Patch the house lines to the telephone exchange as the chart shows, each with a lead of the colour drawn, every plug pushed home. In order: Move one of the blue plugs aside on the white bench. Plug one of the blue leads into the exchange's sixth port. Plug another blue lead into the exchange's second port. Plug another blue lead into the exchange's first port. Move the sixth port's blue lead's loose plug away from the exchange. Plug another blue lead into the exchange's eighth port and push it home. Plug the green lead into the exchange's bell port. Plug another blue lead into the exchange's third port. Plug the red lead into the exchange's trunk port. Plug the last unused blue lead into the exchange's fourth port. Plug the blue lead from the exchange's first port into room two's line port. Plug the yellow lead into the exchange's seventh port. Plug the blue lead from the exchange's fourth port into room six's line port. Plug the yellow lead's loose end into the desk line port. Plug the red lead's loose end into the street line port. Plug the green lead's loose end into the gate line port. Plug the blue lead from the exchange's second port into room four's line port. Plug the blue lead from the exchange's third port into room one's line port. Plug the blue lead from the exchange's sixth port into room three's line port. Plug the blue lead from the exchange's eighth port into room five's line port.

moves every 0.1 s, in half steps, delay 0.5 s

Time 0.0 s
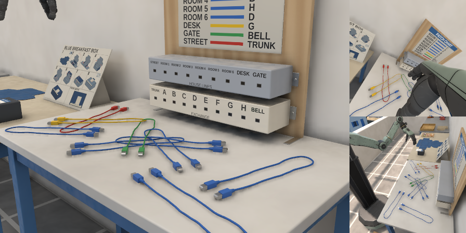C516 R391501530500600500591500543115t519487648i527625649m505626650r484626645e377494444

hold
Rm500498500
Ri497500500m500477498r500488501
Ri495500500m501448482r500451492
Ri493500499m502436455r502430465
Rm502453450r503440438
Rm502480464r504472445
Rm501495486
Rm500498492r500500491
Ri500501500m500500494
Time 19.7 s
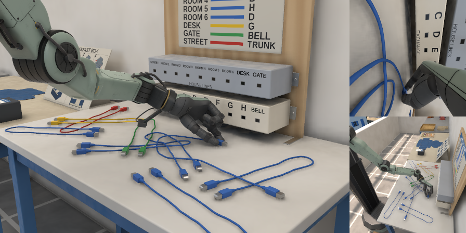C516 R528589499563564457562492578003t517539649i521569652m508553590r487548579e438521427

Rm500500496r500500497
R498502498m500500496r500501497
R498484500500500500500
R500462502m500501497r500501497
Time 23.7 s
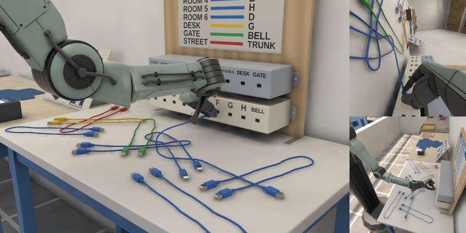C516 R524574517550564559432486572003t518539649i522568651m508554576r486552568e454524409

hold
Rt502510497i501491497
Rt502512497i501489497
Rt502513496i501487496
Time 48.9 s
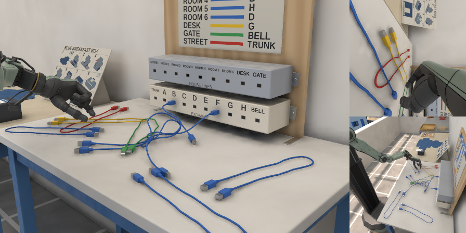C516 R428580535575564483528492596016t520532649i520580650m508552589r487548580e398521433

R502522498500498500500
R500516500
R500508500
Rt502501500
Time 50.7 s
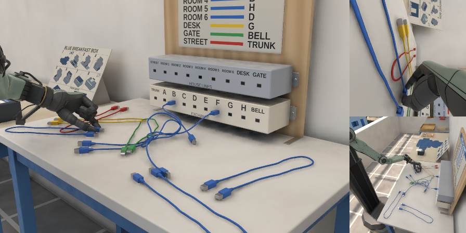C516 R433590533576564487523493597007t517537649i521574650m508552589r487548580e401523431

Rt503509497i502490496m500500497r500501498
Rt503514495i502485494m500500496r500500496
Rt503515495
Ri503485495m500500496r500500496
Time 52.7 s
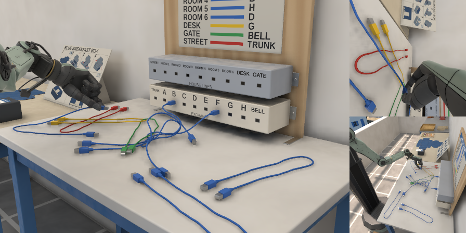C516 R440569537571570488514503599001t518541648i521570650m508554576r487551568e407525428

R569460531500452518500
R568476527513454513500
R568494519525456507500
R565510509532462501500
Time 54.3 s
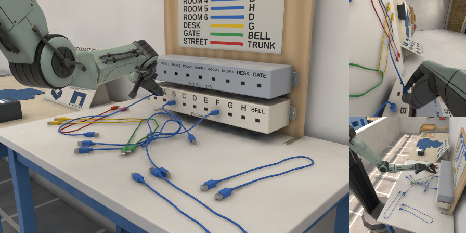C516 R483567555551563558434486573001t518542648i521570650m508554575r487551568e437523424

Rt502508498i501492498
Rt502506498i501493498
R502502502m500500501
R503502506500498500500r500499501
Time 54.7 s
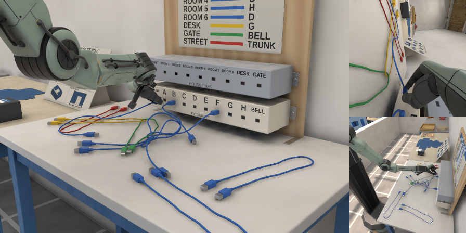C516 R482574558551563558434486573001t518542648i521570650m508554575r487551568e438520429

R505498509
R505498509
R507500509
R507500507
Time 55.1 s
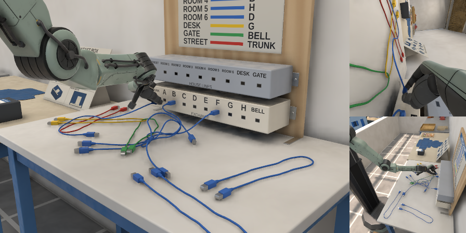C516 R482574558551563558434486573002t518541648i521570650m508554576r487552568e438520429

R507500507
R507500507
R508498505
Rt500509498i501492497
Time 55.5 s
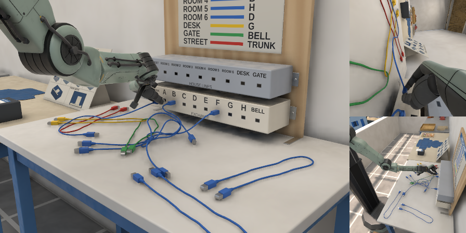C516 R483574560551563559433486573002t518541648i521570650m508554576r487551568e440518431

Rt500510498i502490497r500501499
Rt500511497i502488496
Rt500513496i502487496
R504500504t501521493i503479492r500499501
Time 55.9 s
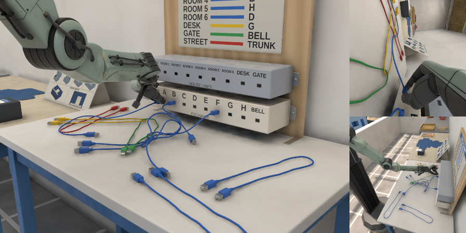C516 R484574561551563559433486573002t519541648i521570650m508554576r487551568e441516433

R507500509500498498500t504532486i506467484m500500501
R511500511500496498500t505537482i508463480
R513500513t505538482i507463480m500500499r500500499
R513500513m500500499
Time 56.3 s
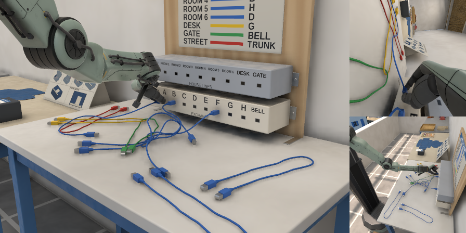C516 R485574561551563559433486573001t518542648i522570650m508554576r487552568e441516434

R516498516i507463481r500501499
R518500518500498500500
R516502516500494500500t506538483
R513502509
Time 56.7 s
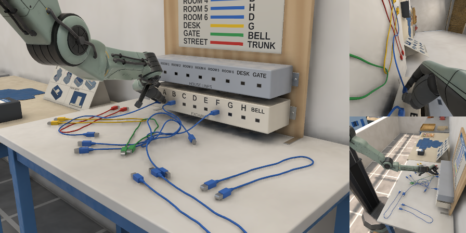C516 R485574562550563559432487572000t518543648i522569650m508554577r487551569e442514435

R507500509500502500500
R503500508500506500500
R503500506
R503500506
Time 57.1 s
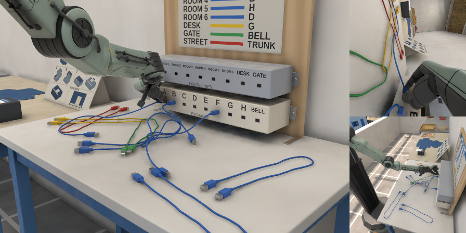C516 R487574563549563560430486570000t518543648i522569650m508554576r487552567e445510438

hold
hold
R502500504t503524491i503477490
R500500502t501504499i501496499
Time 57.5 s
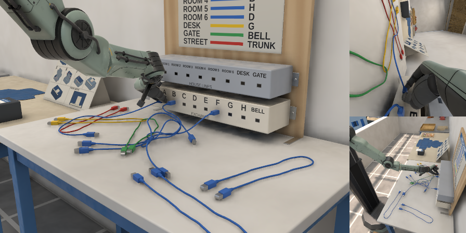C516 R486574563550563559432486572000t518542648i522569650m508554576r487552567e444512437

Rt501500500i501500500
R500500502t501500500i501501500
Rt501500500
R498498500t500500499i500501500
R491484493t500497500i499504500
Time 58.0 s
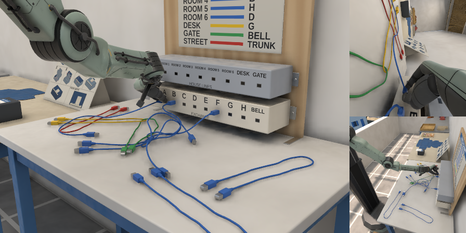C516 R486574563550563559432486572001t518542648i521569650m508554576r487552567e443513436

R483468486t501493500i499509500m500500502r500498505
R480458478t501491500i498508500m500499508r500497508
R481454472498504504500t501495500m500499506r500497508
R483456466495508510500m500497506r500499506
R486460458494514516500m500498505r500500504
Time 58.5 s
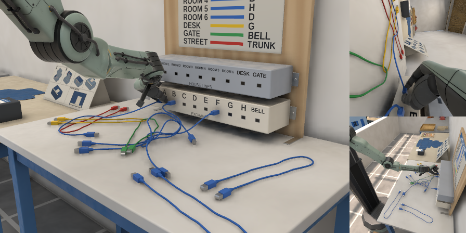C516 R486574563550563559432486572004t518539648i522571650m508554576r487552567e443513436

R491466449492522523500r500500503
R494468441489526529500
R497468435489530531500m500501502r500500501
R499472430490536537500
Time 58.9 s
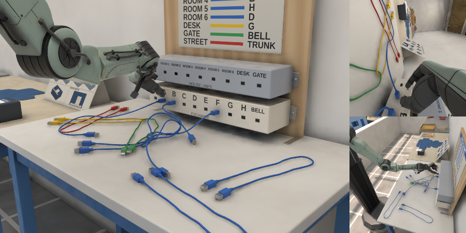C516 R482565558550564558432486572016t519531648i521580650m508553582r487549575e439520428

R502474426492542541500m500501502
R508480424493546544500m500501502
R514488423495550544500
R520498426495554544500
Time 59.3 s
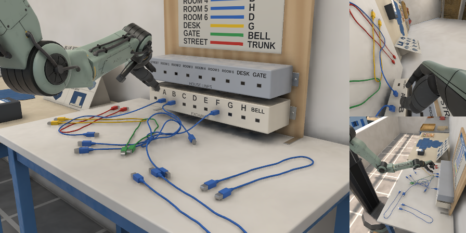C516 R480558547546575547446481582015t519532648i520580650m508550587r487548579e435526420

R527508430495558544500
R535518437500562542500
R540528442502562538500
R548536447502562534500
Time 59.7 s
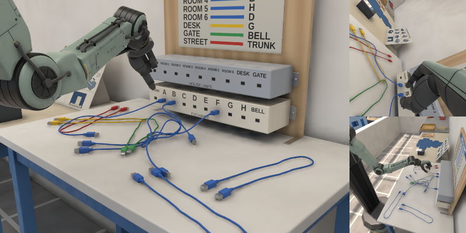C516 R480552528530591528486475596015t519532648i520580650m508552589r487549579e431531410

R555546451505564533500
R563556456509566531500
R568564461513566528500
R570568465514564524500
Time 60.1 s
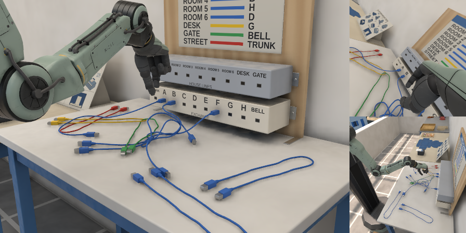C516 R486555512509598519536479591015t519532648i520580650m508552589r487549579e430534404

R566568469514560520500
R555556474513550513500
R540544480509536509500
R523526490506522505500
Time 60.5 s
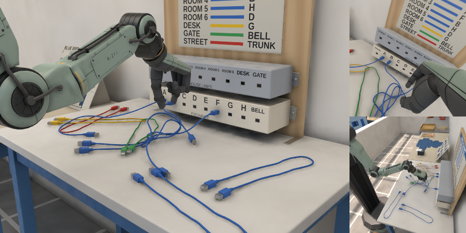C516 R496563503495597522574489566015t519532648i520580650m508552589r487549579e430535401

hold
R500502500
hold
hold
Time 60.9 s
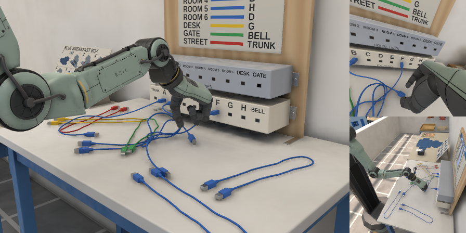C516 R510577497492593535596498528015t519532648i520580650m508552589r487549579e432535399

R500506504504500500500
R499512510508502501500
R497518514510502503500
R494524517512500503500
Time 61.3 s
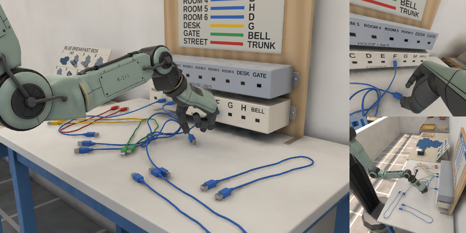C516 R513580496494592538598499518015t519532648i520580650m508552589r487549579e432535399

R496526516512500503500
R499526512508502501500
R499524506504502500500
R498522502502500500500
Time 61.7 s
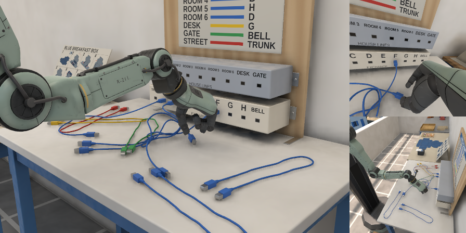C516 R513582498493591542598499517015t519532648i520580650m508552589r487549579e432535399

R500516500
hold
hold
hold
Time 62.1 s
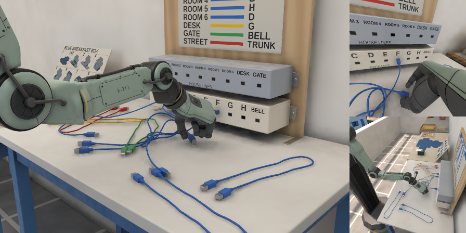C516 R512587501492588548599500517015t519532648i520580650m508552589r487549579e432535399

R498510504t499501501
R497510506
R497510506
Rt499500500
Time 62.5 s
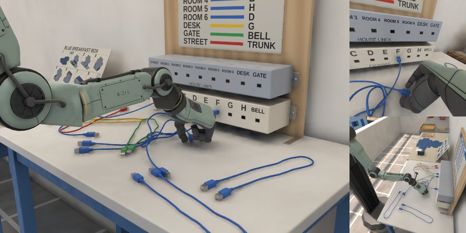C516 R512589501492587549599500517015t520532648i520580650m508552589r487549579e432534399

hold
hold
Rt499504500i500496500
Ri500495500
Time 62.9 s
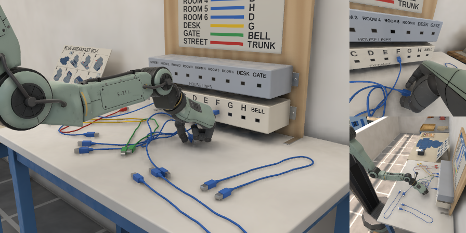C516 R512589502491587549599500517014t520533649i520580650m508552589r487549579e432534400

Rt499505500i500495500
Rt499506500i501494500
Ri501495500
Rt499506500i501494500
Rt499508499i501495500
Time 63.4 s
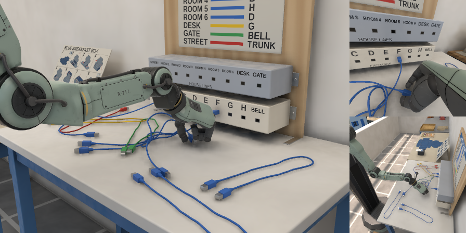C516 R512589502491587549599500517013t520533649i520580650m508552589r487549579e432534400

Rt499508499i501495500
Rt498506499i500494500
Rt499508498i501494498m500500499
Rt499514495i501489495m500500497r500500497
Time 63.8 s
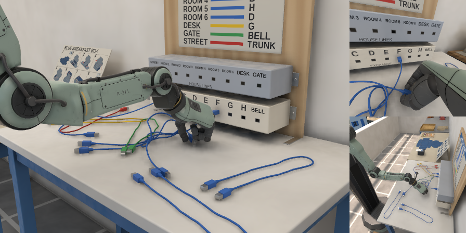C516 R511588502491587549599500517006t521537650i521572650m508552590r487549579e432534400

Rt500519493i503485493m500499496
Ri502487495m500500496r500500496
R502510500i502486495m500500496r500500497
Rt499518495m500500496r500500497
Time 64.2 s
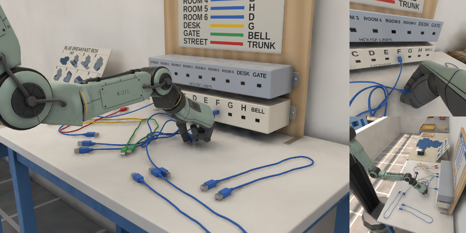C516 R511588502491587549599500517002t521539650i522568651m508552590r487549579e432534400

Rm500500496r500500497
Rm500500496r500501497
R500502500
R500482500m500500496r500501497
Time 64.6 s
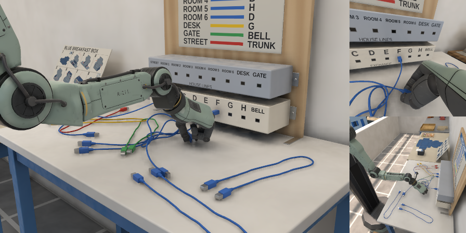C516 R511589502491587549599500517000t522540649i522566650m508552586r487549576e432534400

R500458500
R500444498t500513496i502489496m500501497r500501497
R498444496500496500500t500511497i501491497
R499446492498490502500t501513496i502489496m500502499r500501498
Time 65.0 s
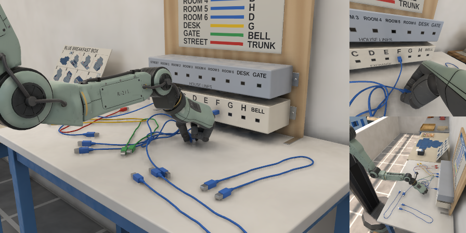C516 R511589502491587549599500517000t522540649i522567650m508552580r487549572e432534400

R502450484494480503500t501514496i502488496r500501499
R501458474487466505500t501516495i502486495
R500466464483452504500t501517495i502485495
R498474458484446502500
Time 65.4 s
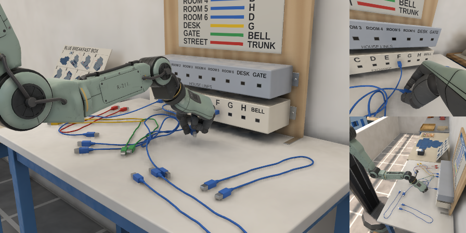C516 R511581502492587548599500517000t520541649i522567650m508552577r487550569e432535399

R497482455486444503500i503485494
R495492455487438505500i503484494
R493500453489432505500
R495504451493430505500
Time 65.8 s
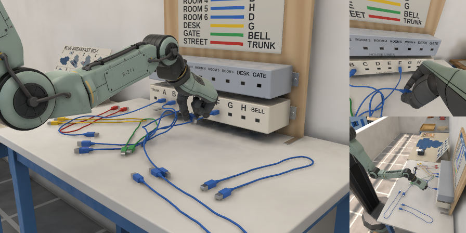C516 R511570497481590540593504536001t520541649i522567650m508554576r487551567e436534399

R495510451498430504500
R493518451502430504500
R493524451506432505500
R497530453510434503500
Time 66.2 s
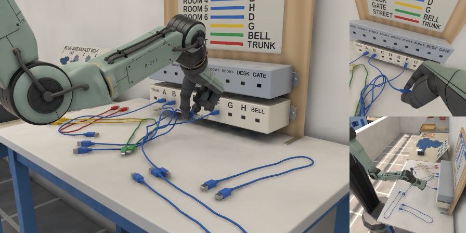C516 R509567488469593521573509567001t520541649i522567650m508554576r487552567e442532400

R498536458512438501500
R498538466512448501500
R499540474510462503500t502517495
R500542482508474503500
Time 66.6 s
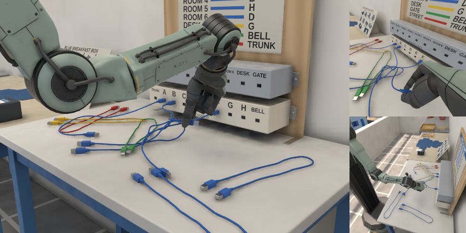C516 R507569476461592500529512595001t520541649i522567650m508554576r487552567e453527401

R499542488504484500500
R501540494502492500500
R500536498
R500522500
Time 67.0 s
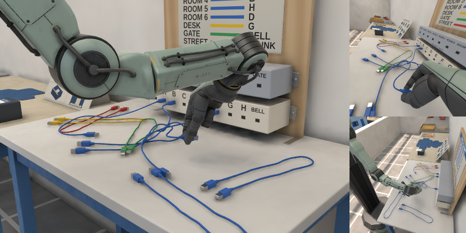C516 R507578466463592490480503598001t520541649i522567650m508554576r487552567e464520403

hold
hold
hold
hold
